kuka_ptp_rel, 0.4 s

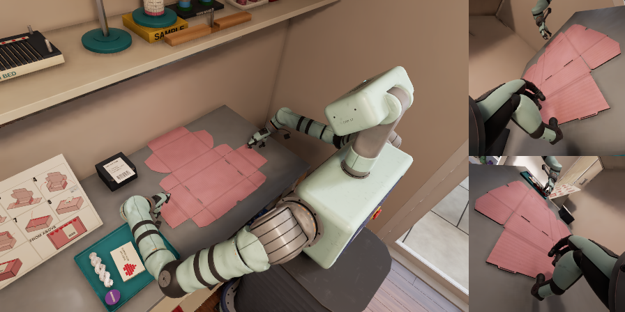R joints 26 41 -22 73 109 -73 -49, 487 -258 31, 6 15 -99, 37 92 16, 25, tips 13 13 90, 13 65 92, 5 37 62. L joints 25 42 -23 74 109 -72 -49, 485 263 30, 6 -14 -99, -37 91 -16, 25, tips 13 -13 90, 13 -65 91, 5 -37 63. Torso joints 323. Base. Camera -76 563 1017, 44 -52 -73, -69 -72 10

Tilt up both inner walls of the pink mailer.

R: PTP_REL {A1 0.10, A2 -0.71, A3 -0.02, A4 -1.25, A5 -0.20, A6 0.22, A7 -1.07}
R: GRIP(25.3)
L: PTP_REL {A1 0.43, A2 -0.77, A3 -0.18, A4 -1.57, A5 -0.06, A6 -0.05, A7 -0.82}
L: GRIP(25.2)
